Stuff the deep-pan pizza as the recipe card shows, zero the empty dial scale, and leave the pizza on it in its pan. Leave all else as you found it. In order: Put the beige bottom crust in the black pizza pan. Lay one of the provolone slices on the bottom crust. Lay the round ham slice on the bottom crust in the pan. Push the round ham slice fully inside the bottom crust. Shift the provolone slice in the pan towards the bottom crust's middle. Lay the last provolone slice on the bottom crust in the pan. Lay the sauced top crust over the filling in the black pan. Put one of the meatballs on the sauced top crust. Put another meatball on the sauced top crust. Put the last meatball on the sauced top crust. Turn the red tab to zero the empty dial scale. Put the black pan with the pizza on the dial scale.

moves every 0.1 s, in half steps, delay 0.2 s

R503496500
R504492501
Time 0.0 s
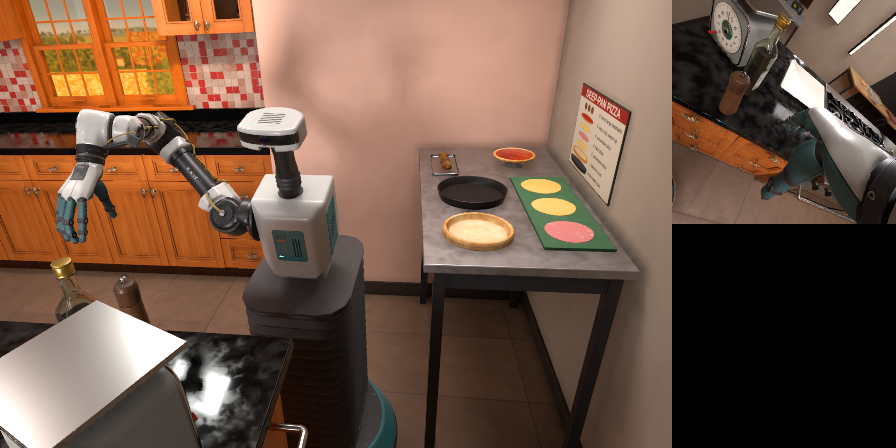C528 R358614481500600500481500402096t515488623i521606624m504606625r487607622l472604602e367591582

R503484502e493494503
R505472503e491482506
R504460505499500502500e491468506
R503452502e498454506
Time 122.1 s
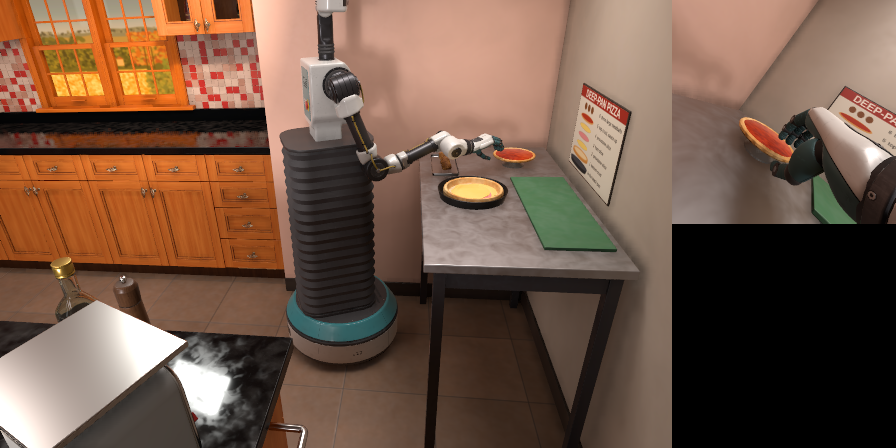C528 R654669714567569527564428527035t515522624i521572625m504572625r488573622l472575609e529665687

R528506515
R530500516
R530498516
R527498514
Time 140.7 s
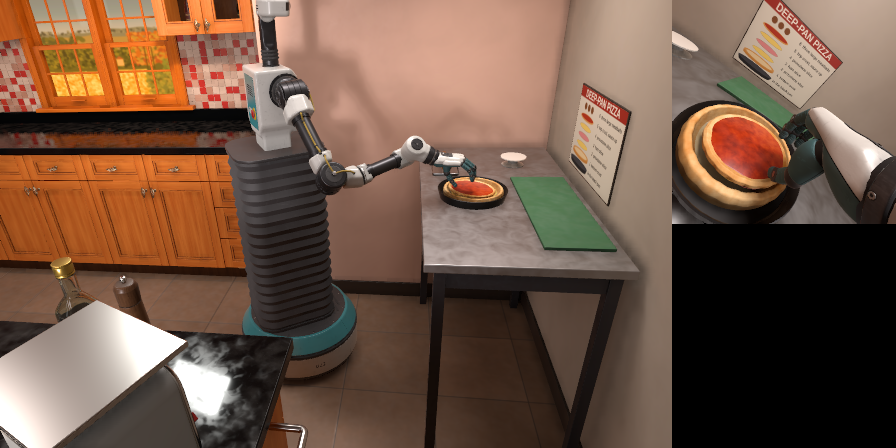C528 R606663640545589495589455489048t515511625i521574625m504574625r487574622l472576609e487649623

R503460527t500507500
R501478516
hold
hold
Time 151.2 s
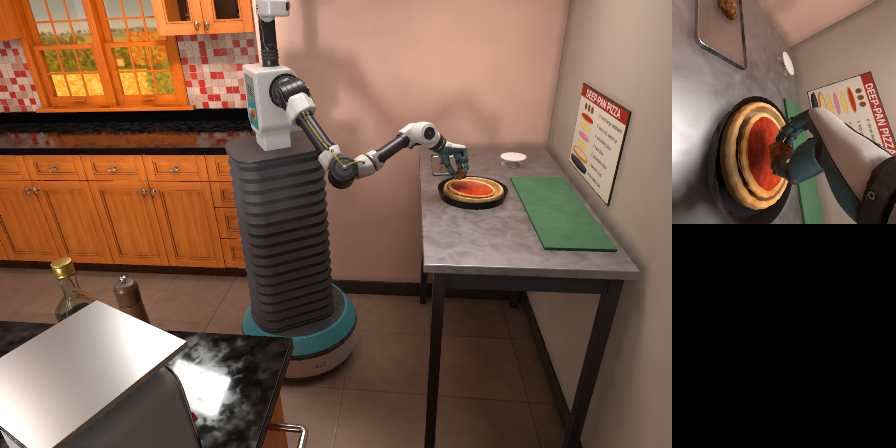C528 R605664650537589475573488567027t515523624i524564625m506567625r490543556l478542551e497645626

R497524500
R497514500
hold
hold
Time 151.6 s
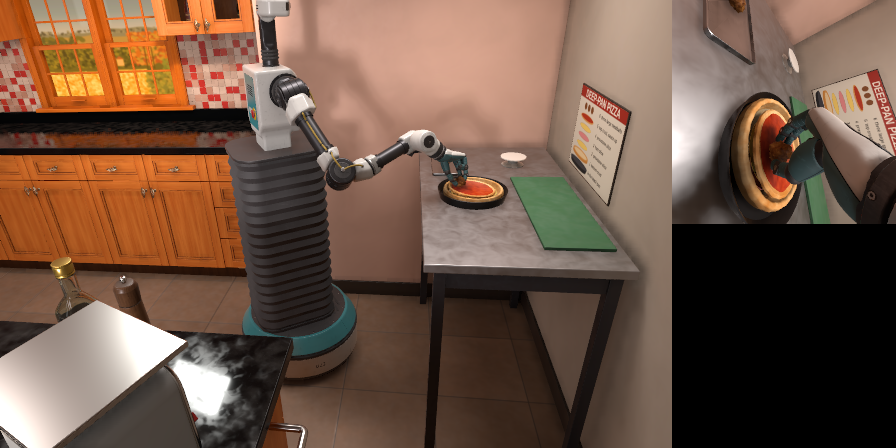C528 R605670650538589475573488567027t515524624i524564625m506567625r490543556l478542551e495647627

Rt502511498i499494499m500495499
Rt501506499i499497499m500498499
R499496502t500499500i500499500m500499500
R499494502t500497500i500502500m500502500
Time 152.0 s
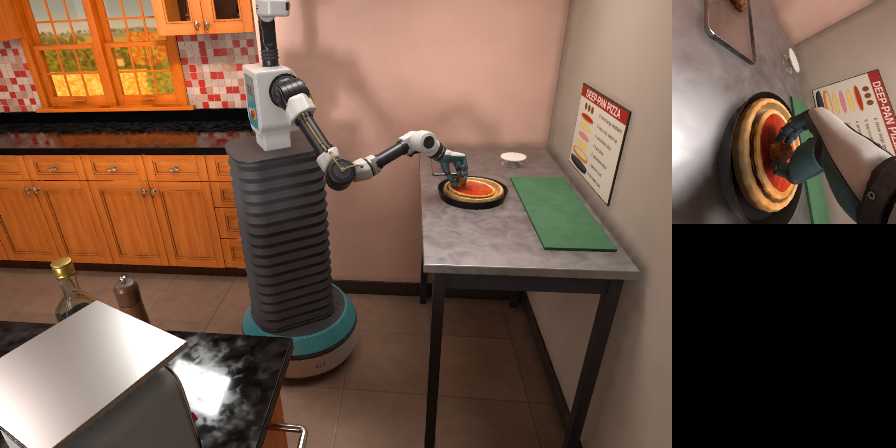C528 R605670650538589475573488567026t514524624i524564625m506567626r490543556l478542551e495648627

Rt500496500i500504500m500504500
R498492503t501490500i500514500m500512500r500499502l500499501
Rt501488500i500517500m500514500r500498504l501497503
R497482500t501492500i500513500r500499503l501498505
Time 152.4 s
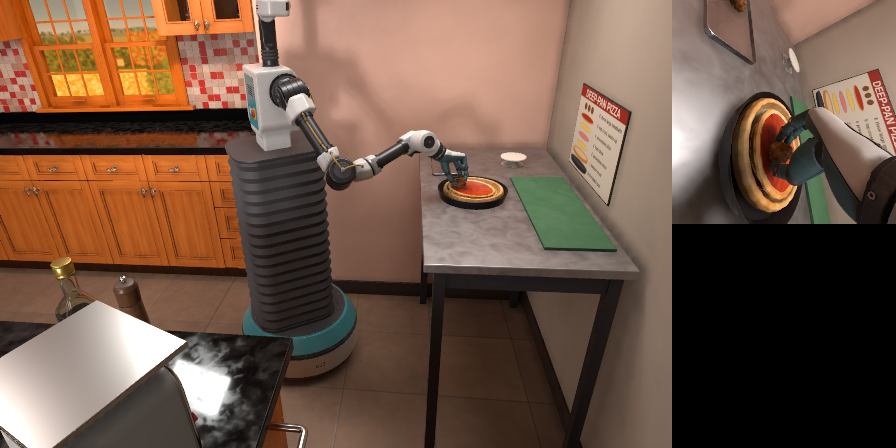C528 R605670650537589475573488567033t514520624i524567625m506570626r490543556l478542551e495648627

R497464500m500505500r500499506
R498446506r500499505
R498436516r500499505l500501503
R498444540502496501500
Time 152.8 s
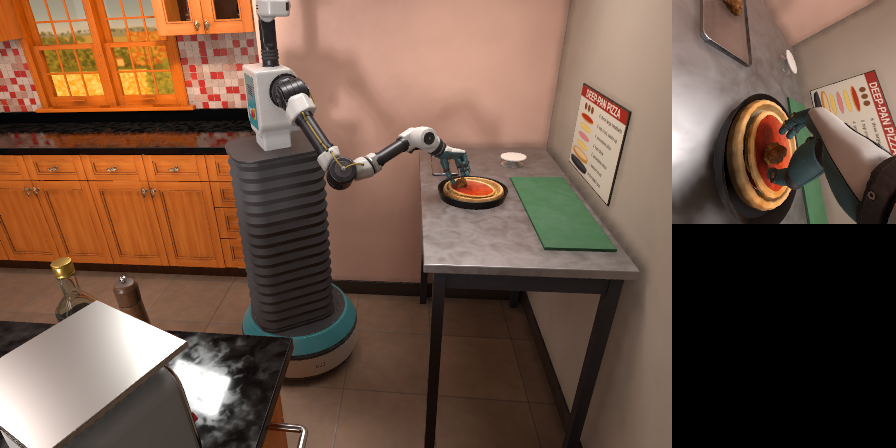C528 R605665650538589475573488567056t515511624i524582625m506583626r490541562l479539555e496646626

R500466573503494502500r500500502l500500502
R501484599503492502500l500500502
R501492609502490504500
R501494609502490504500l501500501
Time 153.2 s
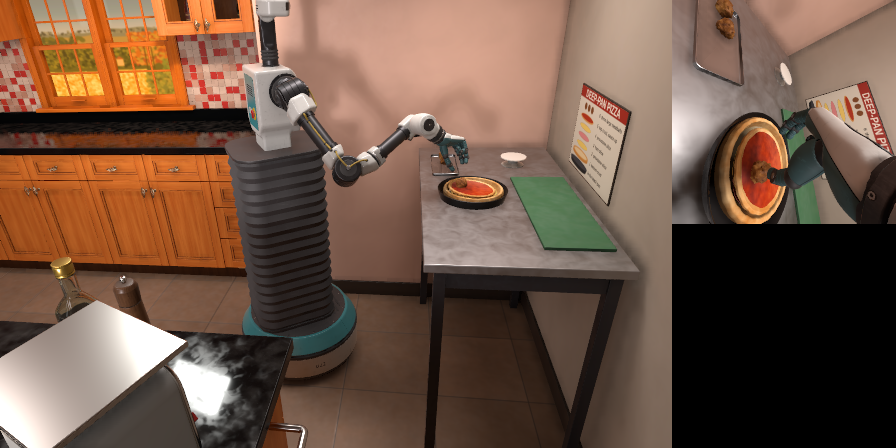C528 R605657661537590477571488569056t515511624i524582625m506583626r490540566l478540558e501647632

R500496608504492505500l501499501
R500496608504492505500
R500494608503490502500
R500494608503490502500
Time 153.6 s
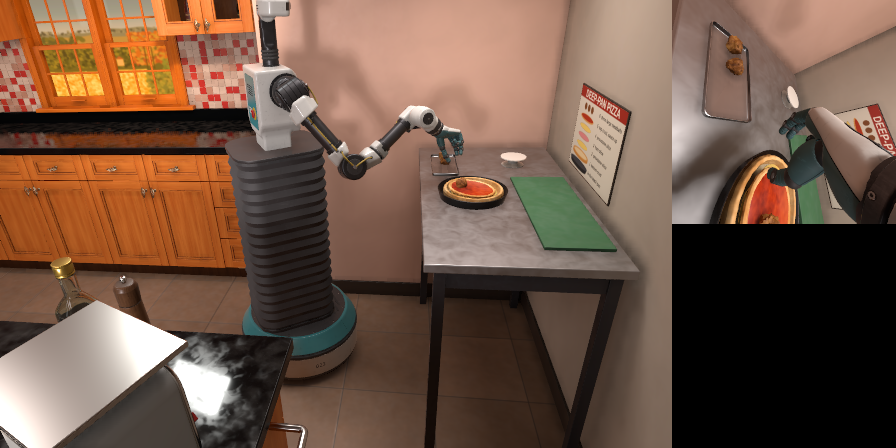C528 R605657683536592482567488573056t515511624i524582625m506583626r490540566l479539560e506652656

R500494608502490504500
R500494608504492505500
R500494608505492503500
R500496608503490502500
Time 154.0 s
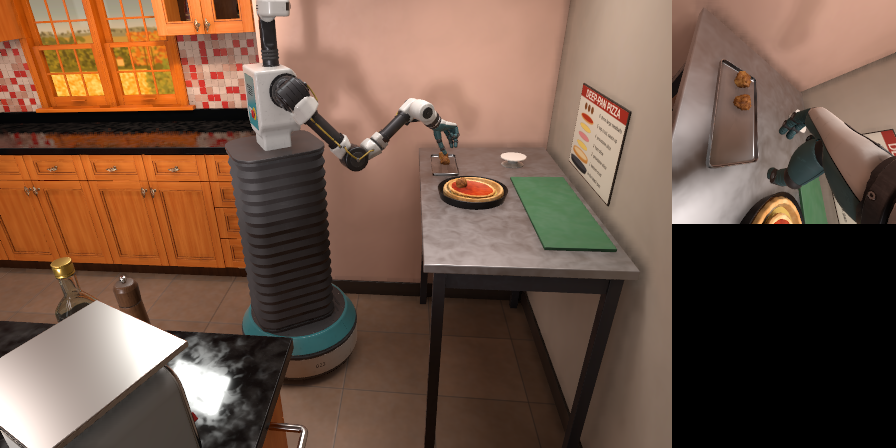C528 R606656706534593486562489578056t515511624i524582625m506583626r490540566l479539560e508650678

R500496608503490502500
R501500606503490502500
R499508605505492503500
R500514593503492502500
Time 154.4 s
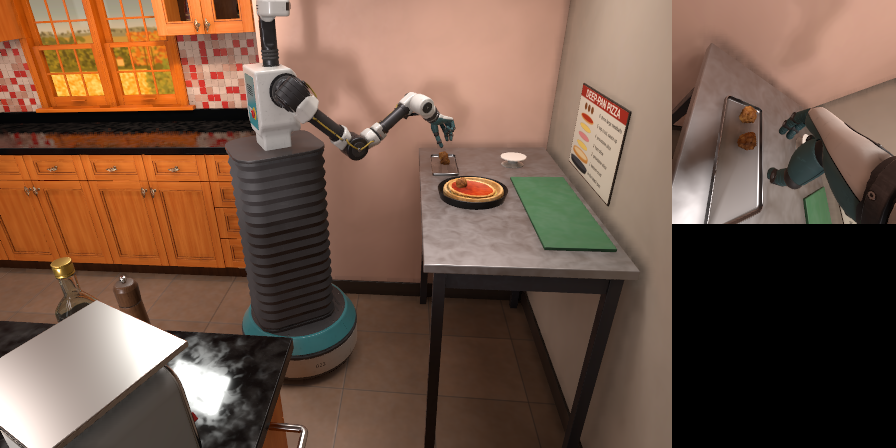C528 R607656728532594491557488581056t515511624i524582625m506583626r490540566l479539560e509645695

R498514572503494502500
R498510548502496501500
R498504523
R497498508
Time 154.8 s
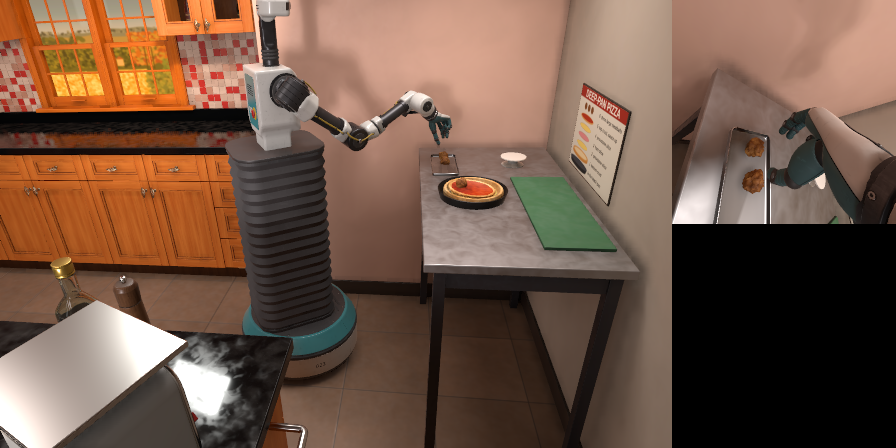C528 R607660746530595494554488584056t515511624i524582625m506583626r490540566l479539560e509638705

hold
hold
hold
R505520506
R513542509
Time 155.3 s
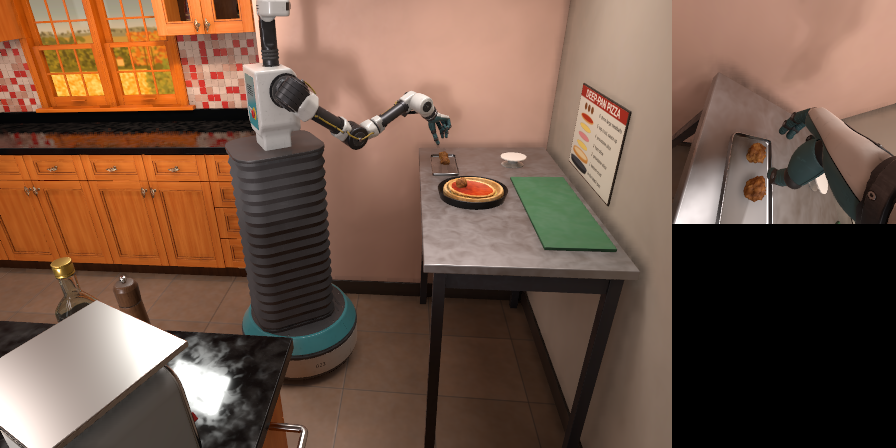C528 R607660748530595494553488584056t515511624i524582625m506583626r490540566l479539560e509637706

R514552508
R510546507
R502540504
R499536502
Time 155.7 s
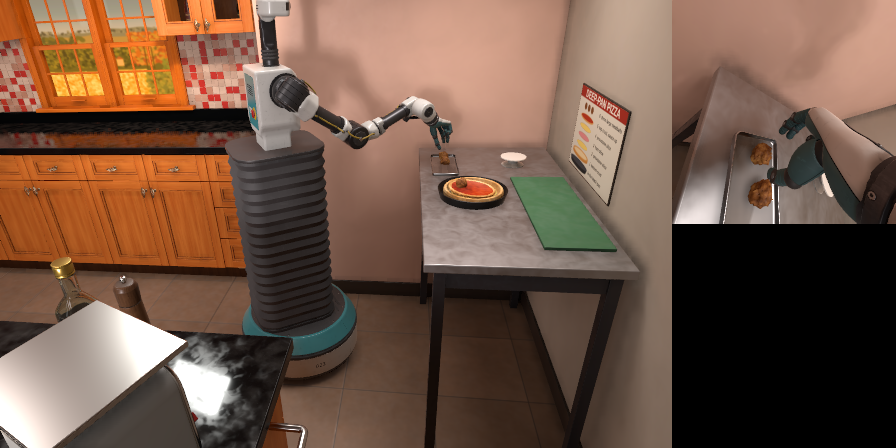C528 R609668749530595494553488584056t515511624i524582625m506583626r490540566l479539560e510637706

R497534500
R497532500
R497520500
hold
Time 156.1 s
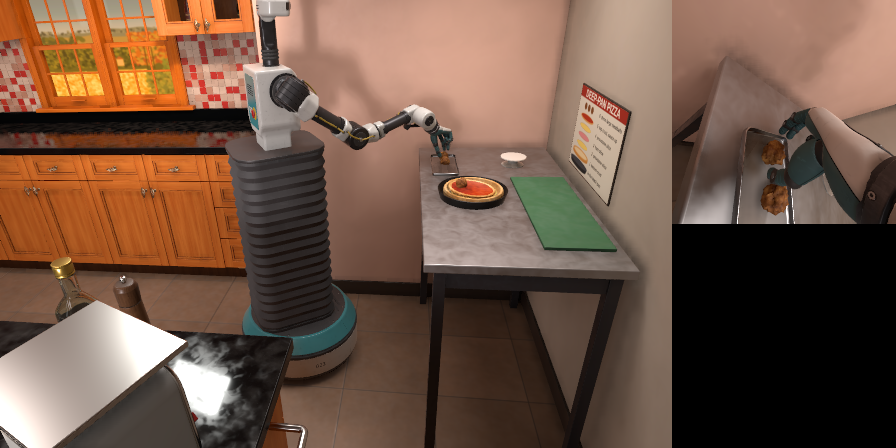C528 R610676749530595494553488584056t515511624i524582625m506583626r490540566l479539560e510637705

hold
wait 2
Rt500505500i500495500m500495500
hold
Rt500505500i500499500m500495500
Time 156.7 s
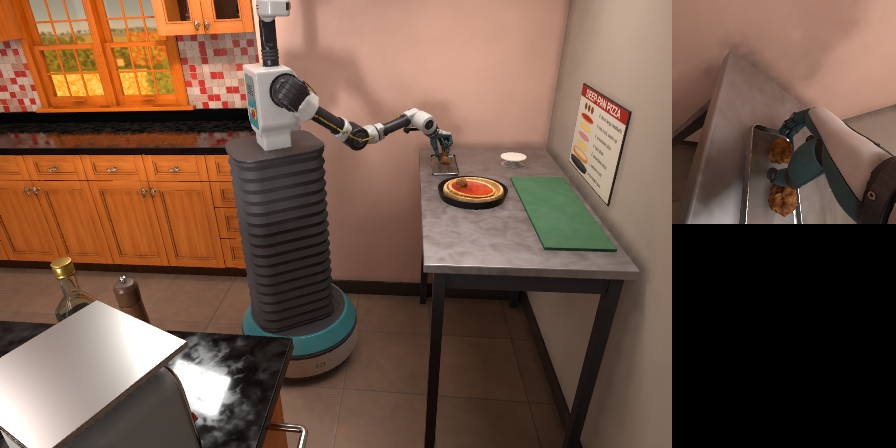C528 R610679749530595494553488584056t515511624i524582625m506583626r490540566l479539560e510638705

Rt500504500i500502500m500494500
Rt500504500m500494500
Rt500504500m500494500
Rt500504500m500494500
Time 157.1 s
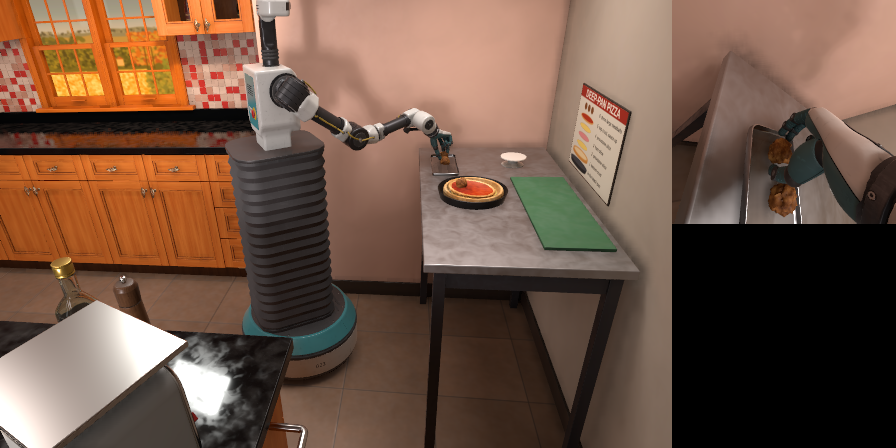C528 R610679749530595494553488584047t515516624i524580625m506577626r490540566l479539560e510638705

Rt500504500m500494500
Rt500504500m500494500
Rt500502500i500498500m500498499
Rt500507499i499496500m500497498r500500498l500501498
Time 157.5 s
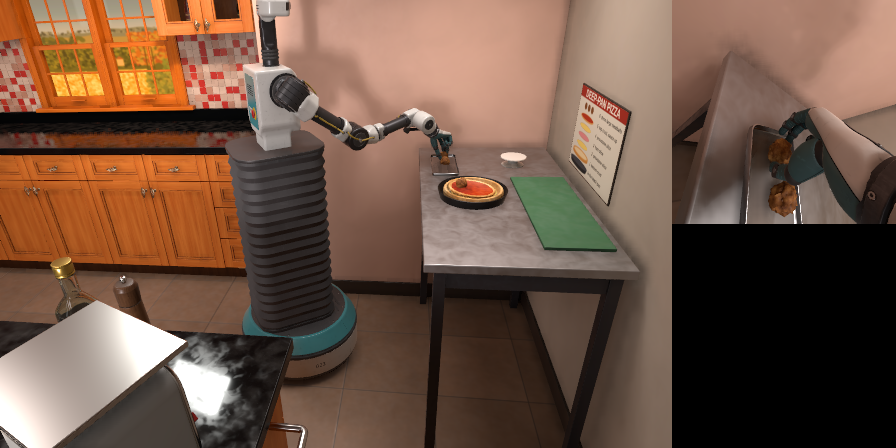C528 R610679749530595494553488584040t515520625i524581625m506570626r490540566l479539560e510638705

Rt500511497i499494499m500495497r500500497l500500497
Rl501500497
Rt500511498i500495500m500492498r500500497l501500497
Rt499508499i500497500m500491498r500500497
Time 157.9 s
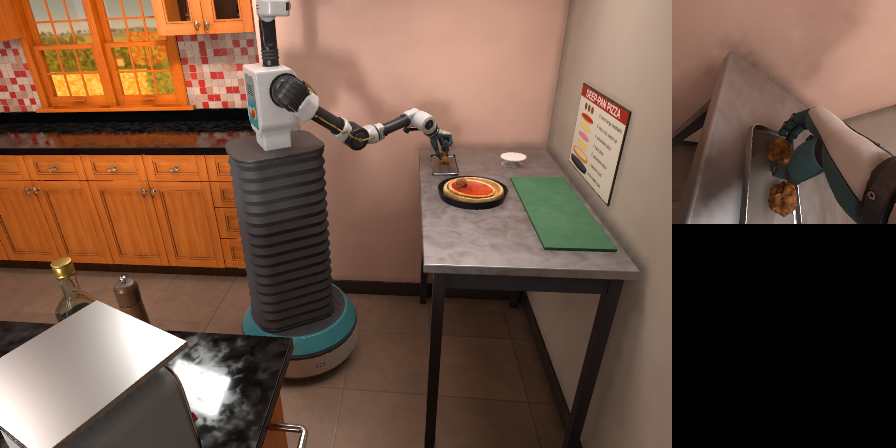C528 R610679749530595494553488584036t516522624i523578625m506570625r490540564l479539558e510638705

Rl500500498
Rt499509498i500498499m500490497r500500497l500500498
Rt500510498i500498500l500500498
R497482500
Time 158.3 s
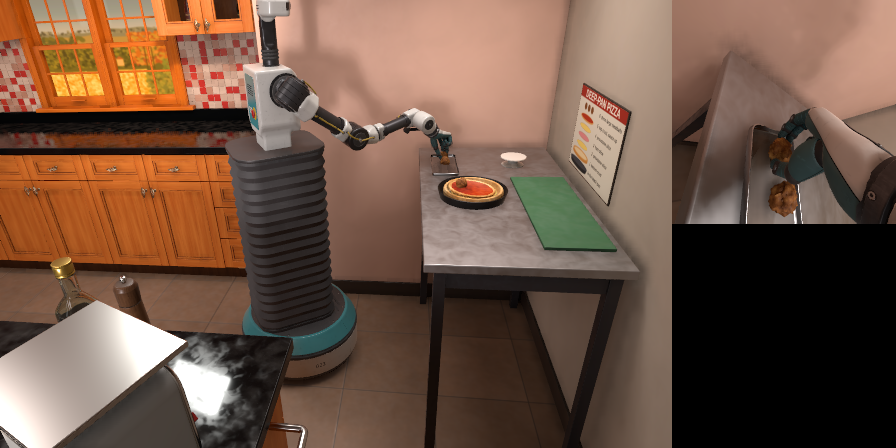C528 R610679749530595494553488584031t516524624i523573625m506569626r490540561l479539555e510638705

R497458500r500501498l500501498
R499438494
R497428483500502500500
R498424462498504499500t499510498i500499500m499491498r499501498l500501499
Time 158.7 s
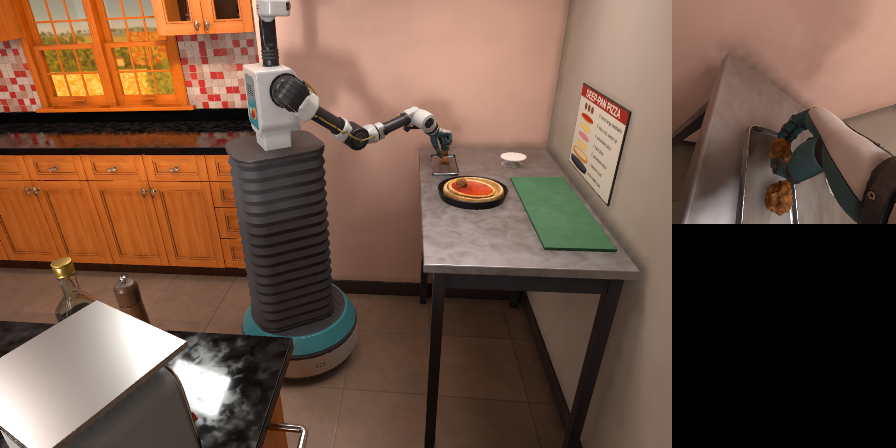C528 R610676749530595494553488584029t516525624i523571625m507568625r490540559l479540553e510637705

R499424438498504499500
R502436418497506498500
R503460402497508498500i500499500m500490497r500502499l500501499
R503480392498508496500
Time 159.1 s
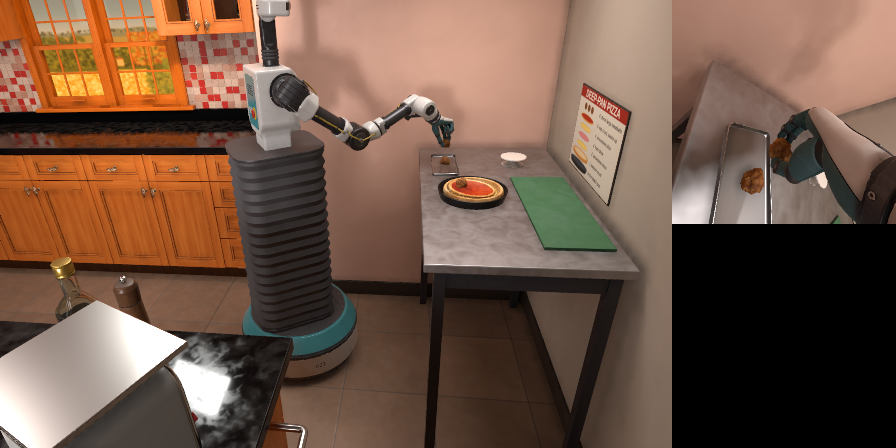C528 R610661742531595493555488583028t516526624i523570625m506567626r490541557l478541552e511638703

R504490387498508496500
R504496387495508497500
R504498387495508497500
R504498387495508497500
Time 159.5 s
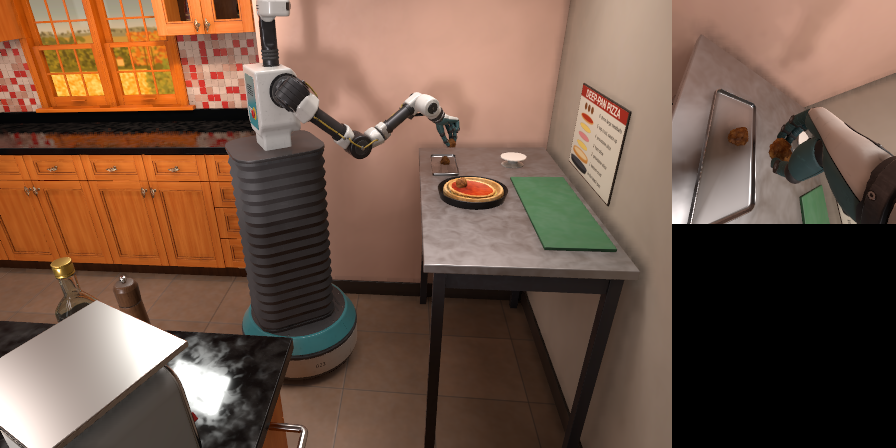C528 R612656720533594490559488580027t516526624i523570625m507567626r490543556l478542551e512643690

R504496387498510496500
R504496390498510496500
R504496387495508497500
R504496387495508497500
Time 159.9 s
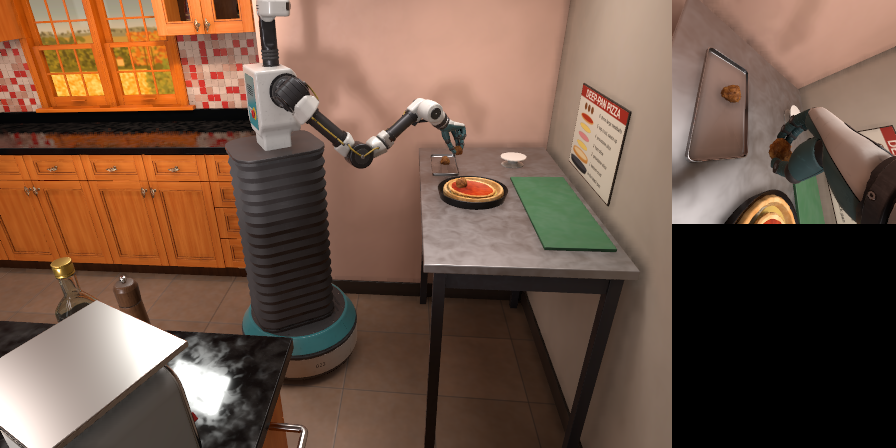C528 R613656696535593485563488576027t516526624i523570625m507567626r490543556l478542551e513647672

R502496389498508496500
R504498390498508496500
R505498389495508497500
R504500390495508497500
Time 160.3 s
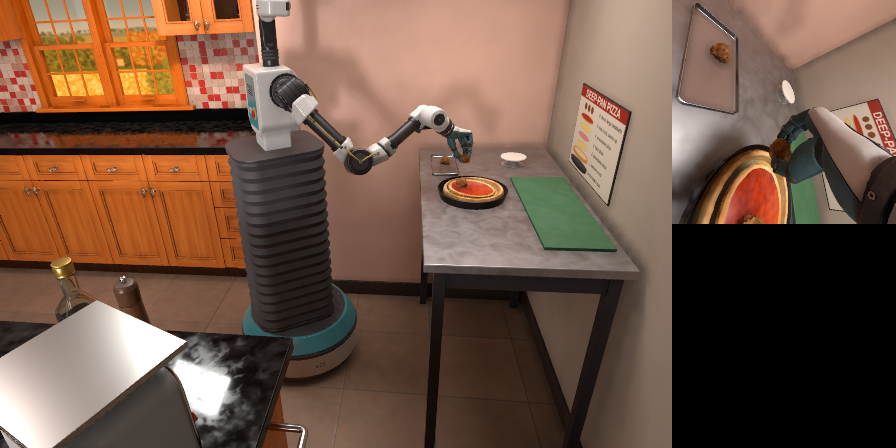C528 R614656672536591481568488573027t516526624i523570625m507567626r490543556l478542551e511646651

R503504392496508495500
R503506406498508496500
R501506430
R500504458498504499500
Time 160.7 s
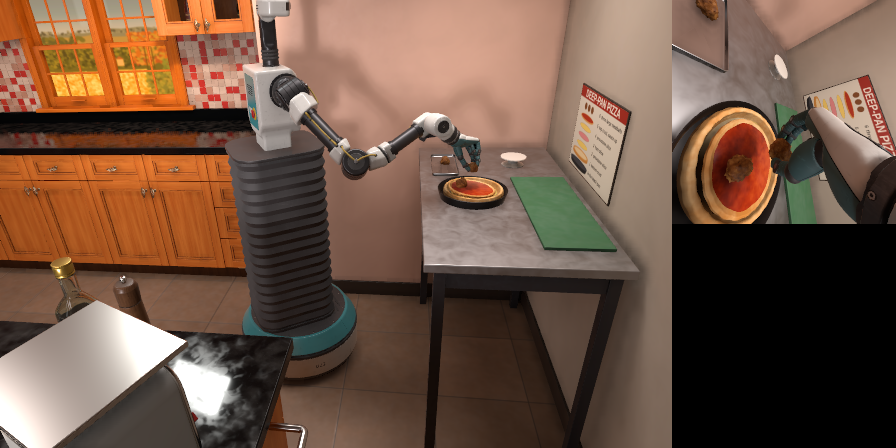C528 R616657649537590477571488569027t516526624i523570625m507567626r490543556l478542551e508641632

R498502482
R498500496
hold
R497496500
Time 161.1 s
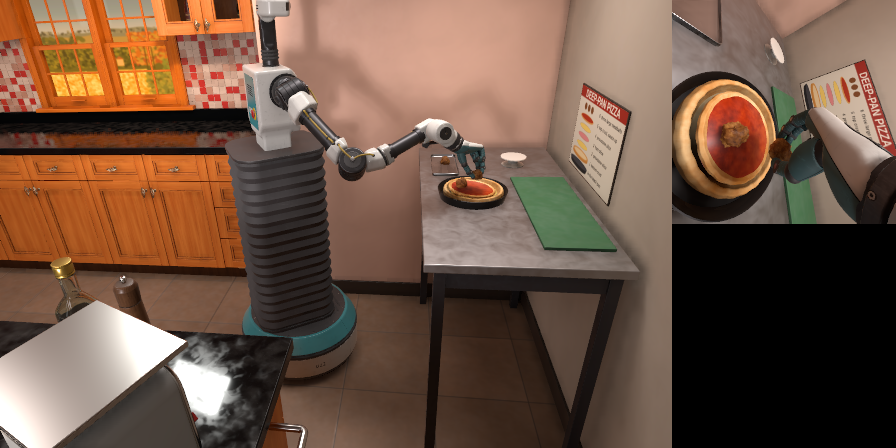C528 R616658638537589475573488567027t516526624i523570625m507567626r490543556l478542551e505638625

hold
hold
R500520503
R505542503
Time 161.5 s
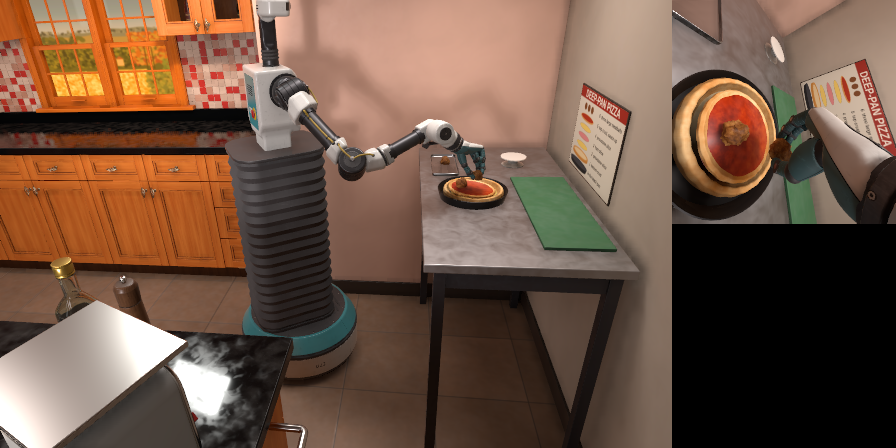C528 R616659638537589475573488567027t516526624i523570625m507567626r490543556l478542551e505638625

R505546503
R502532501
R499528502
R497522500
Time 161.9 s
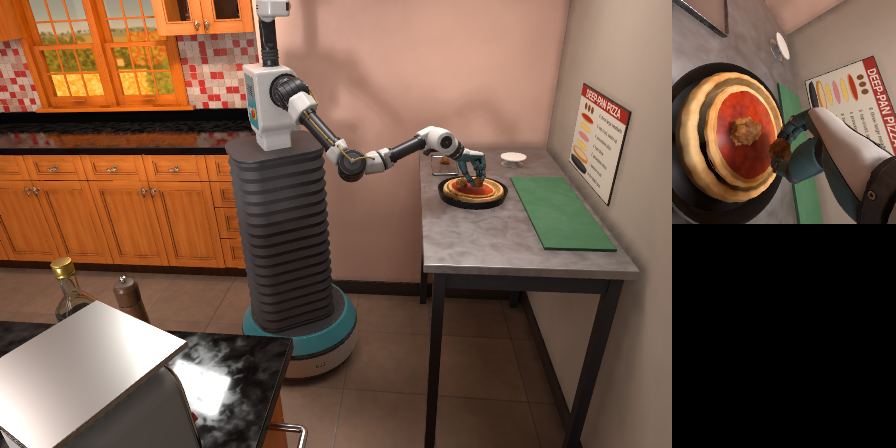C528 R617666638537589475573488567027t516526624i523570625m507567626r490543556l478542551e505640628

R497512500
hold
hold
hold
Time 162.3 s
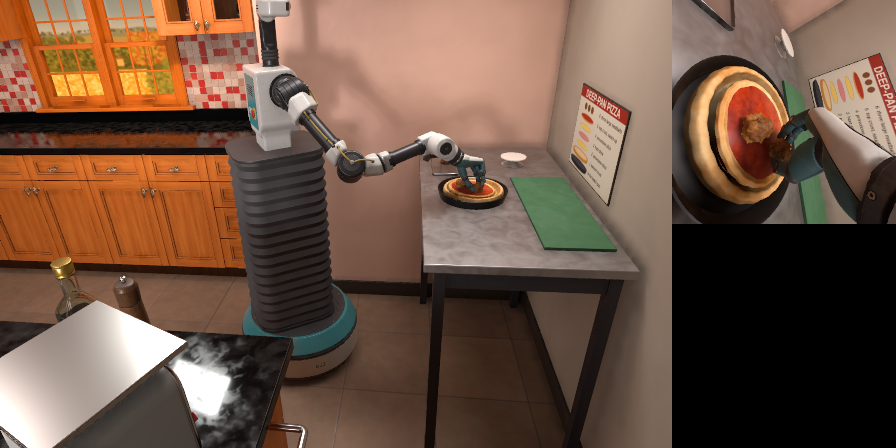C528 R617671638537589475573488567027t516526624i523570625m507567626r490543556l478542551e504642629

hold
Rt500507499m499493497
R498494503t500502500m500497499
R498492503t500499500i500501500m500501500
Rt500497500i500504500m501504500
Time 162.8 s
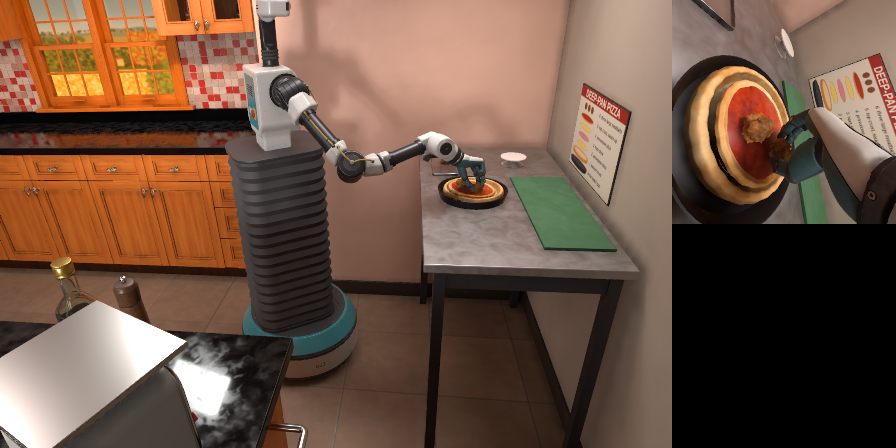C528 R617671638537589475573488567027t516526624i523570625m506567626r490543556l478542551e504642629

R497492500t500496500i500506500m500505500
R497488500t499486500i500513501m500517499r500498504l500498504
R497470500t499489500i500509501m500514500r500499504l500499503
R496450502m500509499r500498507l501498506
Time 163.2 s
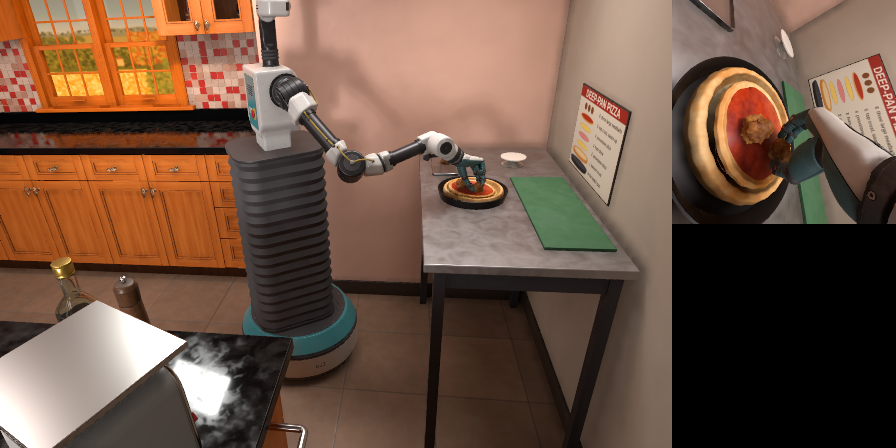C528 R618670638537589475573488567034t516522624i523573625m507570626r490543556l478542551e505642629

R494436515500496500500r500500504
R492438536500492500500r500500504l500500503
R488456570500486500500i501500500r500500502l500500502
R484478599500480500500r500500502l500500502
